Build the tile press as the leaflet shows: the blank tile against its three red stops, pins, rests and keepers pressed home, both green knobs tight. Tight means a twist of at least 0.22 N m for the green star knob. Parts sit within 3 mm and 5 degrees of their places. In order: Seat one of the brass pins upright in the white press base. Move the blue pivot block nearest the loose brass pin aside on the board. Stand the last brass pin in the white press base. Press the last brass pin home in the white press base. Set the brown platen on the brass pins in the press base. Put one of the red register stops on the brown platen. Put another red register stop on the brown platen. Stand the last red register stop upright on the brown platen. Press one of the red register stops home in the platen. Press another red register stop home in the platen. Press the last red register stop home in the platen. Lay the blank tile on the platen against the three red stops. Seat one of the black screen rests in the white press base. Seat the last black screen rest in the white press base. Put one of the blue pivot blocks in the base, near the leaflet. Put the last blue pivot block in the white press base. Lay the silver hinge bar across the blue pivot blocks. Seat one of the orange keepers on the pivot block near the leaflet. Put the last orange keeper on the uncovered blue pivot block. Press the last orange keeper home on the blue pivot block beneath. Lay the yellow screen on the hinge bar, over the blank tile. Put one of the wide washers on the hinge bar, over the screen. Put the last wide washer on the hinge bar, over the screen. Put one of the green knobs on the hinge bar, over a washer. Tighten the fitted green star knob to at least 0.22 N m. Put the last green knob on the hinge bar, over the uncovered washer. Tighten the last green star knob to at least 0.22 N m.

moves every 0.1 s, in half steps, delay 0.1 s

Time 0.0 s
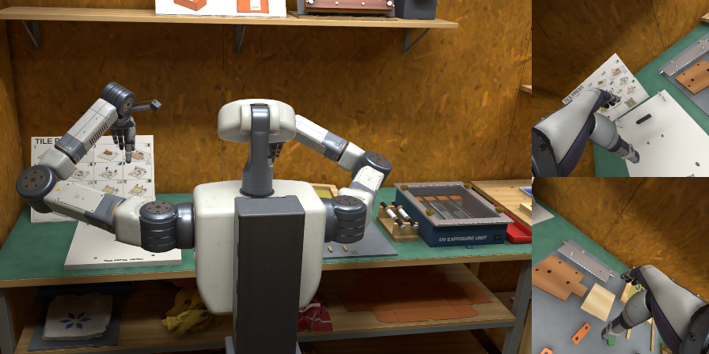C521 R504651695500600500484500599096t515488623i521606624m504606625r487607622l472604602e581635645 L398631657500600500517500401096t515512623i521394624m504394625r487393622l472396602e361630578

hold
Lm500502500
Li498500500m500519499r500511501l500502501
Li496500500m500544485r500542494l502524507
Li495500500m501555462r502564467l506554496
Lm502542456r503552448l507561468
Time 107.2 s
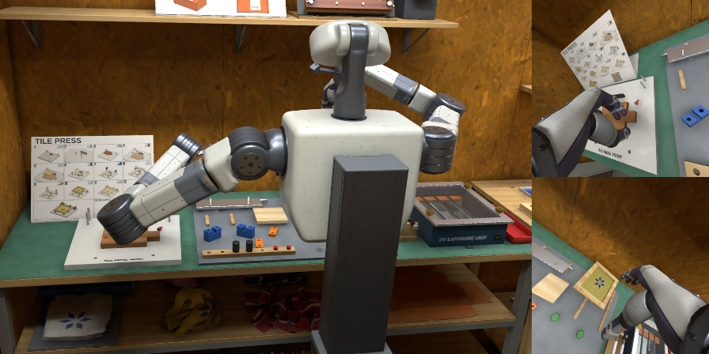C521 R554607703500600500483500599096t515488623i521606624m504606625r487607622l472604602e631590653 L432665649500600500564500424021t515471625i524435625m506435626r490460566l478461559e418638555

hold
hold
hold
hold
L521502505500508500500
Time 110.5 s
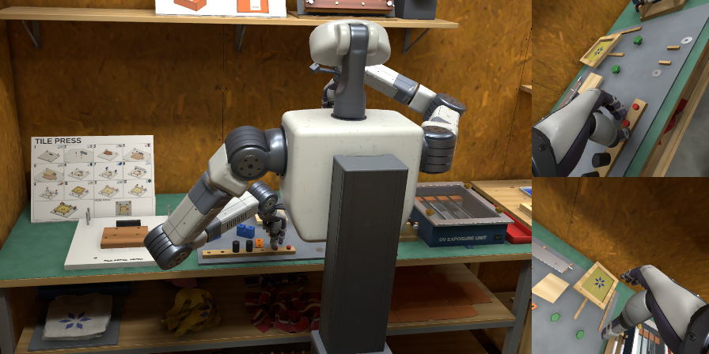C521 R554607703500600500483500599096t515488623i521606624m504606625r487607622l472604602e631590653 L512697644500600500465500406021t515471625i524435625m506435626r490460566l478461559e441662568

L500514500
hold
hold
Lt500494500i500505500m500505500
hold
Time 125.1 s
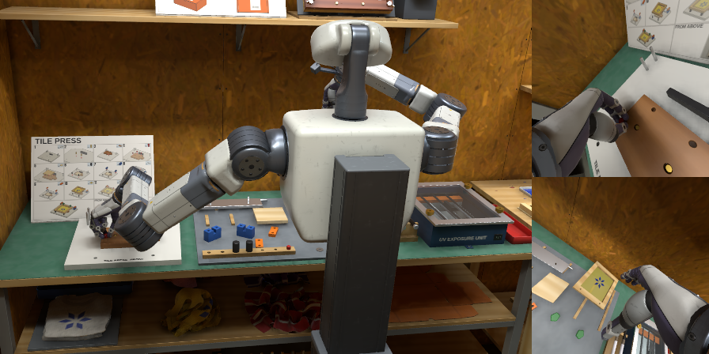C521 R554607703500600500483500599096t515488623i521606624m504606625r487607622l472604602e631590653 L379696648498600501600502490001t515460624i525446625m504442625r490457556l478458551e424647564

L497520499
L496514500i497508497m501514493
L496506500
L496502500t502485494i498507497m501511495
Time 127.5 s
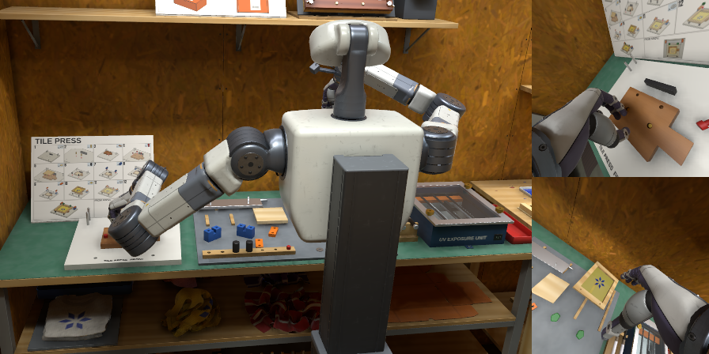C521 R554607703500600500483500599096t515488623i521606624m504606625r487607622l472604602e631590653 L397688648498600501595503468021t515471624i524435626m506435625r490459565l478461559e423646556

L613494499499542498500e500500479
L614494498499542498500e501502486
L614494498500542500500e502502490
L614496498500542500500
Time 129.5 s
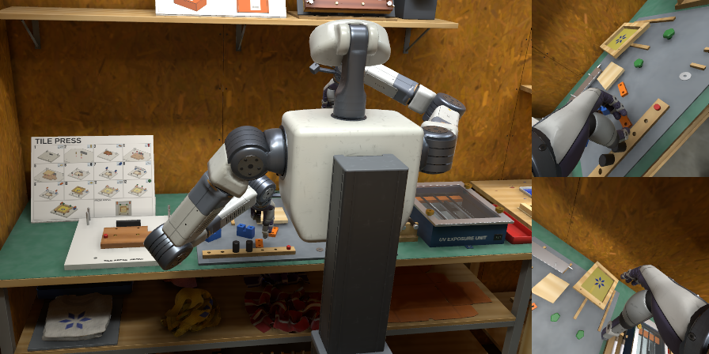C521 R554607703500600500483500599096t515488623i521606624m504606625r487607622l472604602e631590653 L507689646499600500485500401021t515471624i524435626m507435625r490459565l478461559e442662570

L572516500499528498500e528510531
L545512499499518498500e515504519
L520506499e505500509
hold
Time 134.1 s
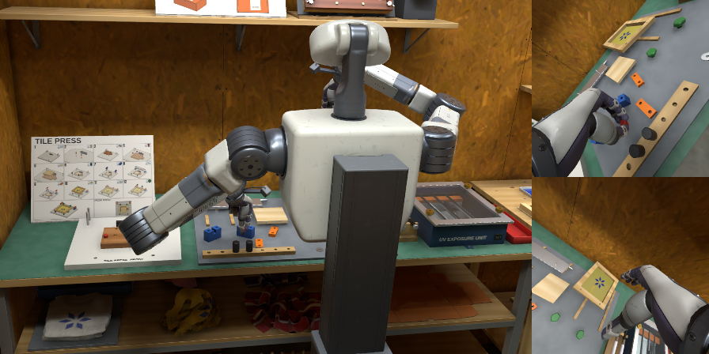C521 R554607703500600500483500599096t515488623i521606624m504606625r487607622l472604602e631590653 L483687651500600500480500402006t515465624i523446625m506443626r490458556l478459551e427649564

L379494514500488500500
L379496514500486500500
L379498514501486502500
L381498515503486501500
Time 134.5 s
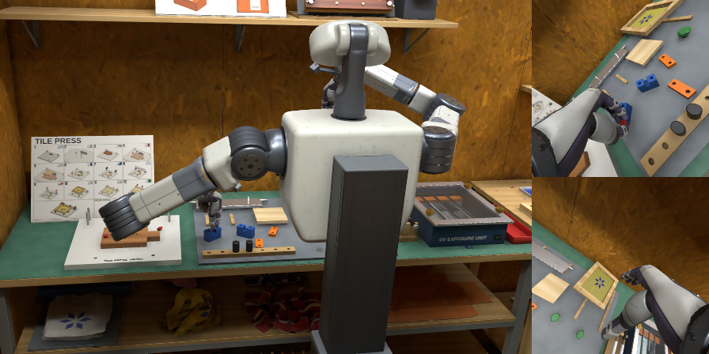C521 R554607703500600500483500599096t515488623i521606624m504606625r487607622l472604602e631590653 L459686654500600500488501401006t515465624i523446625m506443626r490458556l478459551e417637558

L380498516503488501500
L379500514500488500500
L380502516500488500500
L381502515500486500500t501490497i499504498m499506497r499499499l500499500
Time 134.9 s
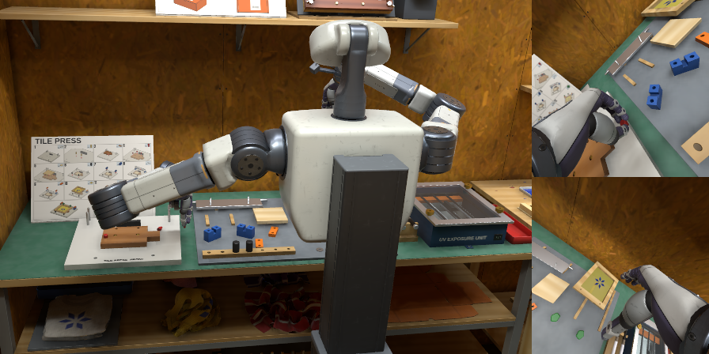C521 R554607703500600500483500599096t515488623i521606624m504606625r487607622l472604602e631590653 L436686657500600501496501400006t515465624i523446625m506443626r490458556l478459551e412628554

L381504515500486500500t500492497
L379504514500486500500t501490497
L380508516501488502500t501489496m500506497
L380510516501488502500i499504498
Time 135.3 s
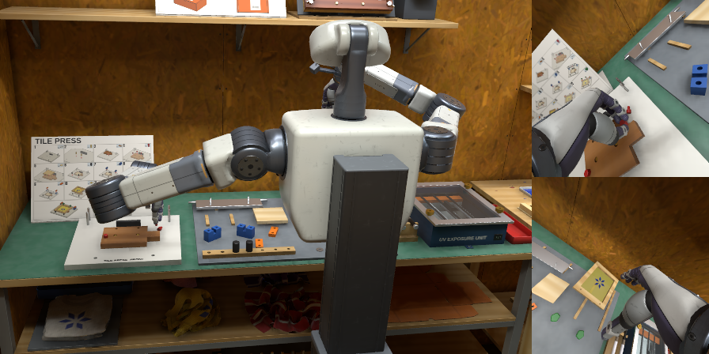C521 R554607703500600500483500599096t515488623i521606624m504606625r487607622l472604602e631590653 L413687660500600501505501400005t514465624i523446625m506443625r489457556l478458551e411624554

L384512516501488502500
L386514515500488500500m500507497
L400516512500488500500i499505499
L421516510
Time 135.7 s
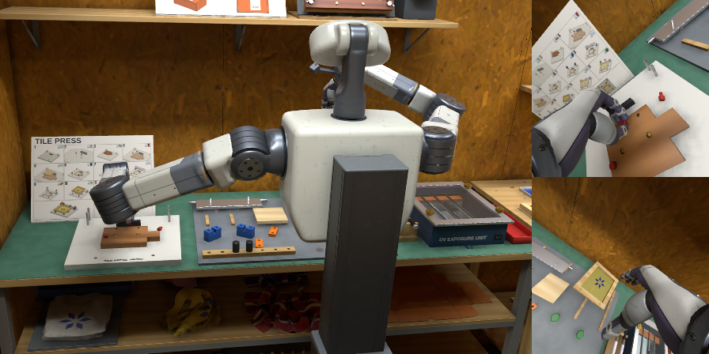C521 R554607703500600500483500599096t515488623i521606624m504606625r487607622l472604602e631590653 L390689663500600502513501401005t514465624i523446625m506443625r489457556l478458551e412627559

L453512505501494502500
L479506502
Lt500491497i499504498m500506497
Lt500493498i500503499m500505498
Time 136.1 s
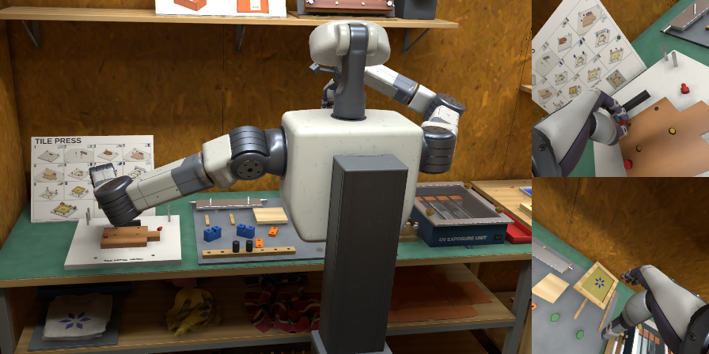C521 R554607703500600500483500599096t515488623i521606624m504606625r487607622l472604602e631590653 L382691664500600502517502401005t514465624i523446625m506443625r489457556l478458551e414630564

Li500502499
hold
hold
L500506500
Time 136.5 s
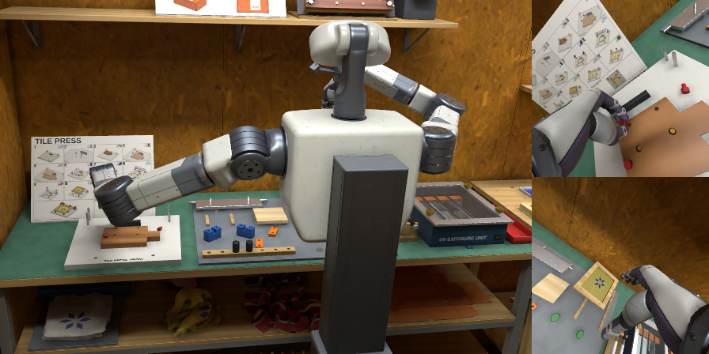C521 R554607703500600500483500599096t515488623i521606624m504606625r487607622l472604602e631590653 L382691665500600502517502401005t514465624i524446625m507443625r489457556l478458551e414630564

L502512499498500501500
L503516501
L501514502
hold
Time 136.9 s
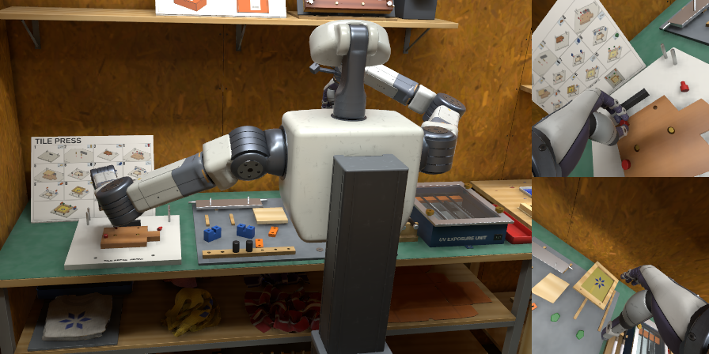C521 R554607703500600500483500599096t515488623i521606624m504606625r487607622l472604602e631590653 L382693665499600501517501401005t514465624i524446625m507443625r489457556l478458551e414630565

hold
hold
L499504498
L500506500
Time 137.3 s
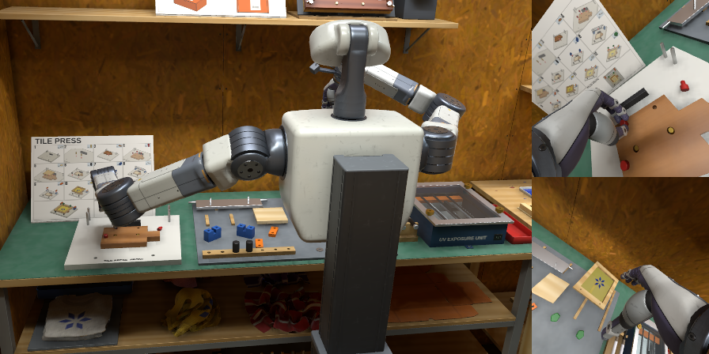C521 R554607703500600500483500599096t515488623i521606624m504606625r487607622l472604602e631590653 L382694665499600501517501401005t514465624i524446625m507443626r489457556l478458551e414631565

L500510500
L500508500t501494499m499504498
Lt500498500i500501500m500501500
L500500500t500501500i500499500m500499500
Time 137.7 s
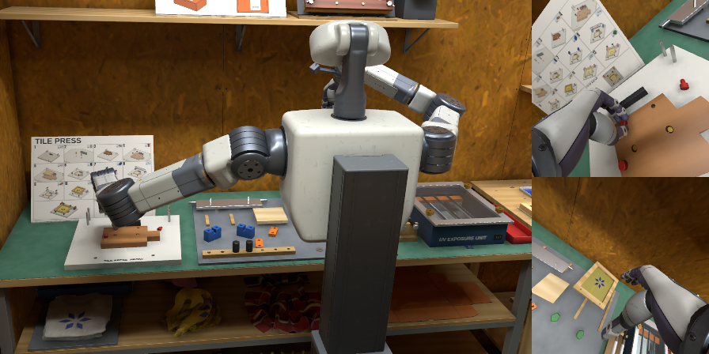C521 R554607703500600500483500599096t515488623i521606624m504606625r487607622l472604602e631590653 L382695665499600501517501401006t514466624i524446625m506443625r489457556l478458551e415631566

L500498500t500503500i500497500m501496500
Lt500503500i500496500m500496500
L500498500
L500496500t500499500i500495500m500497500r500501502l500501501
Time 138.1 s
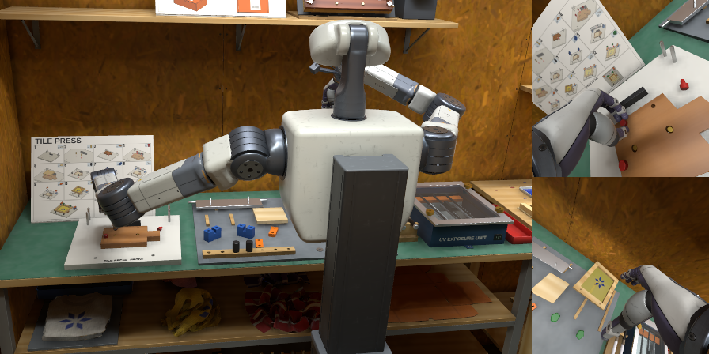C521 R554607703500600500483500599096t515488623i521606624m504606625r487607622l472604602e631590653 L382695665499600501517501401012t514469624i524443625m507439626r489457556l478458551e415631566

Lt501499500i500496500r501503503l501502505
Lt501500500i500496500m500499500r500501505l500501503
Lr500501503l501501505
Lr500499505l501501504
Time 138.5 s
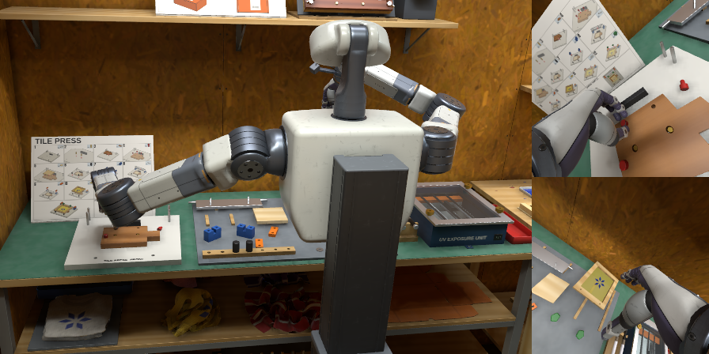C521 R554607703500600500483500599096t515488623i521606624m504606625r487607622l472604602e631590653 L382695664499600501517501401015t515468624i524438625m507437626r490459560l478460555e414631565

Lr500501505
L500494500r500501505l501501502
L500484500r500500502l500500501
L500468500r500500501l500500501
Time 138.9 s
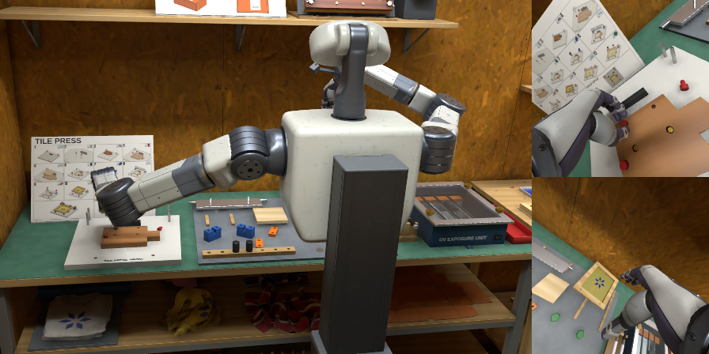C521 R554607703500600500483500599096t515488623i521606624m504606625r487607622l472604602e631590653 L382694665499600501517501401016t515469624i524438625m507437626r490460565l479461559e414631565

L500456500
L500452500
L500458500
L500472500
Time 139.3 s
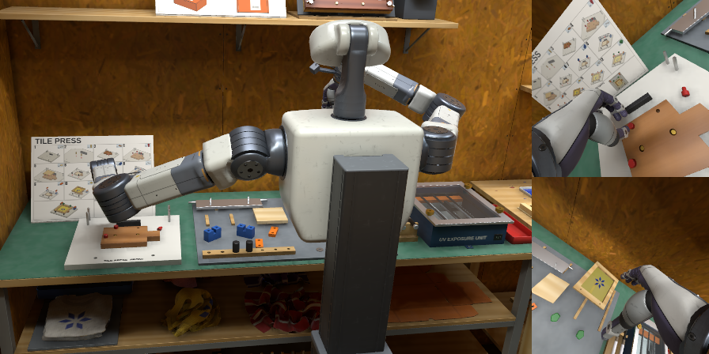C521 R554607703500600500483500599096t515488623i521606624m504606625r487607622l472604602e631590653 L382686664499600501517501401016t515469624i524438625m507437626r490460566l479461559e413628564

hold
L500496500
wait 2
Lt500501501i499498501m500501499
Lt500510502i499487503m499508494
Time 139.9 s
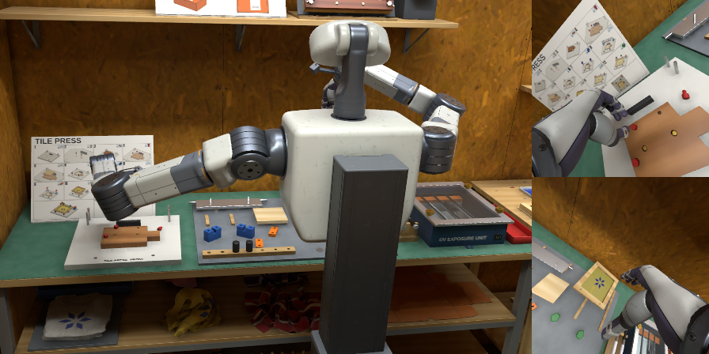C521 R554607703500600500483500599096t515488623i521606624m504606625r487607622l472604602e631590653 L382683664499600501517501401016t515469624i524438625m507437626r490460566l479461559e412626563

Lt500525502i498472502m498519476
Lt500536500i495464499m499519460
Lt500534497i492470496m500508461
Lm501502476
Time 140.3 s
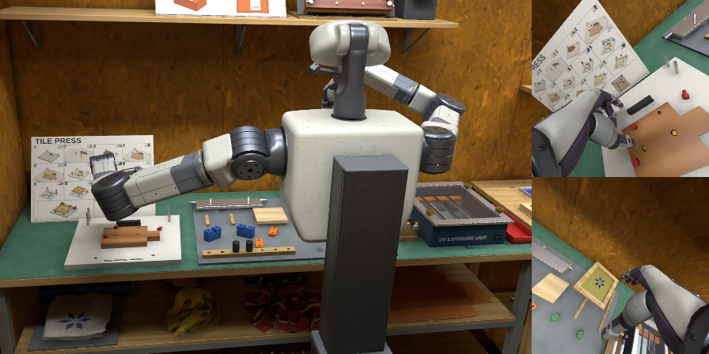C521 R554607703500600500483500599096t515488623i521606624m504606625r487607622l472604602e631590653 L382683664499600501517501401051t515498626i521405627m505458593r490460566l479461559e412626563

hold
Lm501500495
hold
B500504497
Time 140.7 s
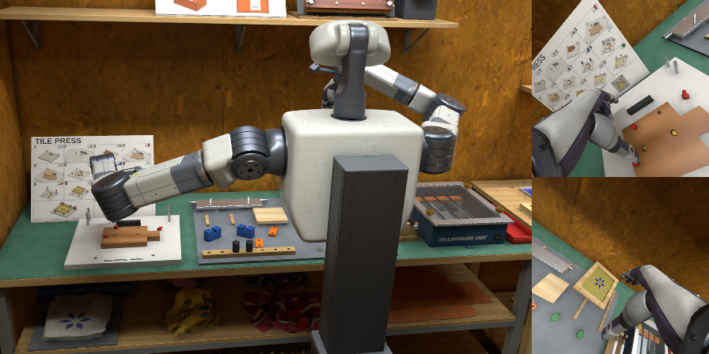C521 R554607703500600500483500599096t515488623i521606624m504606625r487607622l472604602e631590653 L382683664499600501517501401071t515512623i515395624m506457576r490460566l479461559e412626563

B500515488
B500531475
B500545463
B498554457
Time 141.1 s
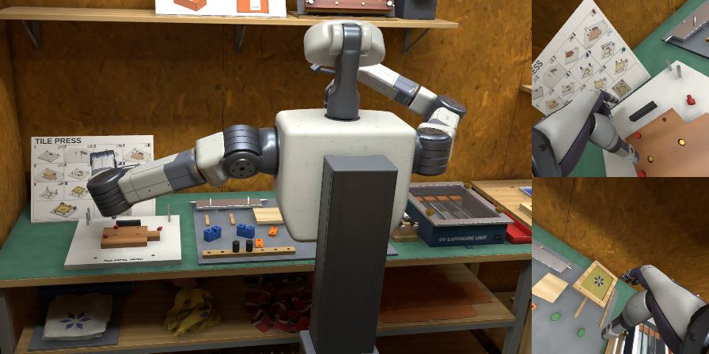C521 R555607701499600500488500599096t515488623i521606624m504606625r487607622l472604602e629590649 L381683671499600501512501401071t515512623i515394624m506456575r490460566l479461559e407626567

B496556455
B495553457
B495543464
B496529476
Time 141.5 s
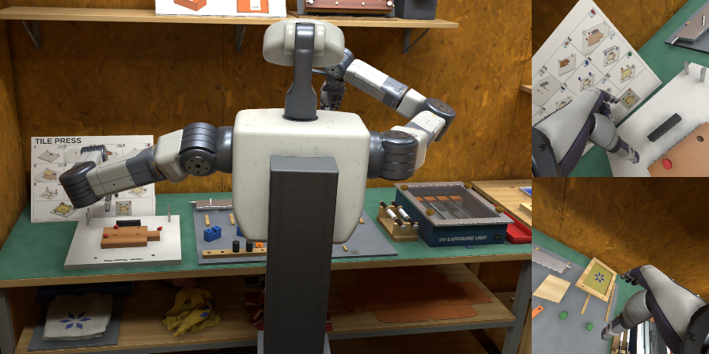C521 R549607694500600500501500600096t515488623i521606624m504606625r487607622l472604602e619590633 L374684687500600501499501400071t515512623i515394624m506456575r490460566l479461559e388626581

B497512489
hold
hold
hold
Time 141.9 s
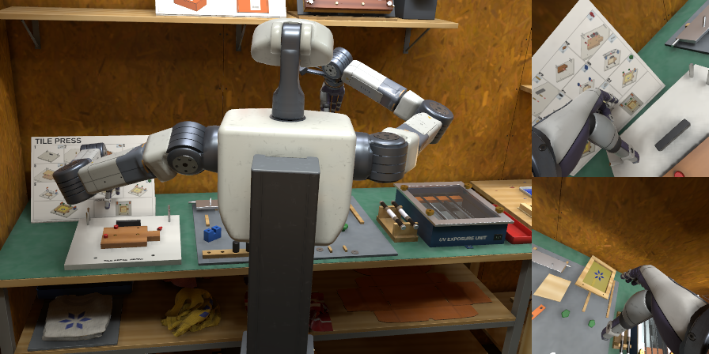C521 R549607692500600500504500600096t515488623i521606624m504606625r487607622l472604602e615590627 L374684690500600501496501400071t515512623i515394624m506456575r490460566l479461559e382626585

hold
hold
hold
hold
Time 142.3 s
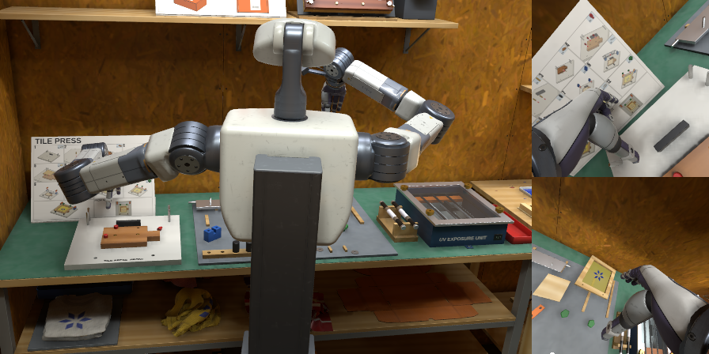C521 R549607693500600500504500600096t515488623i521606624m504606625r487607622l472604602e615590628 L374684690500600501496501400071t515512623i515394624m506456575r490460566l479461559e382626585

hold
hold
hold
hold
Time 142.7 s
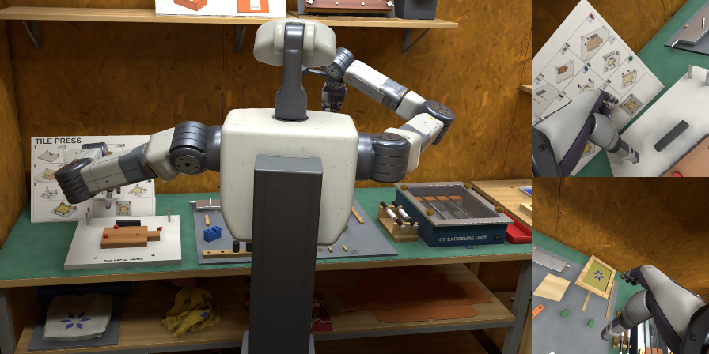C521 R550607692500600500504500600096t515488623i521606624m504606625r487607622l472604602e615590628 L374683690499600501496501400071t515512623i515394624m506456575r490460566l479461559e382626585

hold
hold
hold
hold
